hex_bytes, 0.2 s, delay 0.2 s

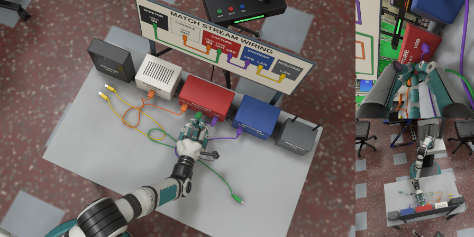R 73 1343 400, 29 19 94, -59 80 2, 14, tips 0 -15 147, 15 -5 147, 8 12 147, -8 12 147, -15 -6 147. Base. Camera 1403, 0 95 30, 100 0 0

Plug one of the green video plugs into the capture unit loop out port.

80780E8067E9802842EB58008008008008008008008008007F47F9800800800800800800800
